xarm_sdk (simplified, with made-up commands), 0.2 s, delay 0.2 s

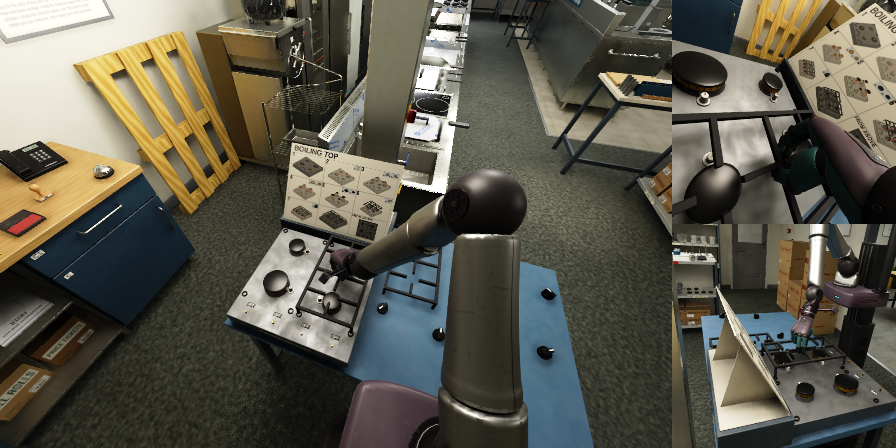R 444 331 123, 0 0 -100, 71 71 0, 19, tips 15 28 124, 24 63 125, 7 60 125, -10 43 56, -22 42 51. Base. Camera 17 184 886, 62 23 -75, 35 -94 0
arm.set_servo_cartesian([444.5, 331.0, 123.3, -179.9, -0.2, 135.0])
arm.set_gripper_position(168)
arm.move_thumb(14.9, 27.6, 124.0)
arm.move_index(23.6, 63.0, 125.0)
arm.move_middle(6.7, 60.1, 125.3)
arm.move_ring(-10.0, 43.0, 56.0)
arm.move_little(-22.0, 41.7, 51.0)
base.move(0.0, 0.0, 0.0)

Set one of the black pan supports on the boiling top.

arm.set_servo_cartesian([444.1, 330.5, 121.2, -179.8, -0.1, 135.0])
arm.set_gripper_position(36)
arm.move_thumb(19.9, 60.3, 110.0)
arm.move_index(22.4, 49.0, 120.0)
arm.move_middle(5.2, 44.9, 117.3)
arm.move_ring(-10.2, 42.9, 55.9)
arm.move_little(-21.5, 41.5, 51.1)
base.move(0.0, 0.2, 0.0)
